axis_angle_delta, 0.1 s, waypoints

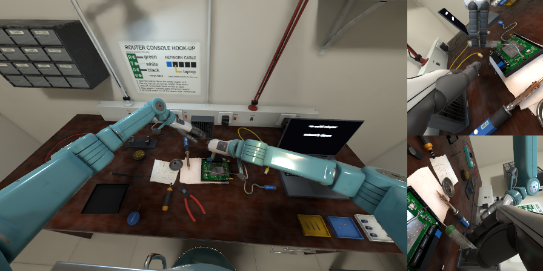R 534 -28 857, 57 1 -82, 23 96 18, 11, tips 16 34 124, 21 60 127, 4 60 126. L 604 122 827, 0 0 -100, -20 98 0, 31, tips 66 -95 79, 27 -139 102, 5 -144 111. Base. Head 3 47. Camera 155 5 1343, 68 4 -73, 6 -100 0

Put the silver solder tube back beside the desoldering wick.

right position: 0.0 0.0 -0.1; gripper: 0.0; thumb: 0.1 1.6 -0.5; index: -0.1 -0.9 -0.3; middle: 0.0 -0.5 -0.2
left position: 0.1 0.0 -0.1; rotation: -0.84 -0.50 -0.21 0.2; gripper: 2.3; thumb: -0.7 -0.4 0.0; index: 0.0 0.2 0.1; middle: 0.0 1.2 0.6
base: 0.0 0.0 0.0
head: -0.1 0.0
